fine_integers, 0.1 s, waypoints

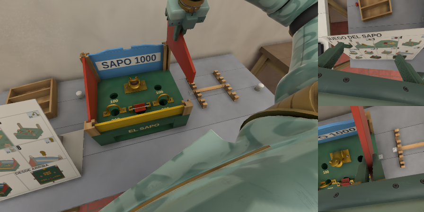R 453 -365 343, 38 -14 -92, -34 -94 0, 9. L 485 322 432, 43 7 -90, -52 -79 -31, 110. Base. Head -34 54. Camera 103 -41 573, 48 -33 -81, -57 -82 0
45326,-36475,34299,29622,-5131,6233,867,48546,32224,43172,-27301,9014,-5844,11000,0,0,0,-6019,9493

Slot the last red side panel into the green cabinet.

44990,-36589,33275,29599,-5356,6192,0,48556,32235,43162,-27286,9092,-5874,11000,-9,2,0,-5879,9493
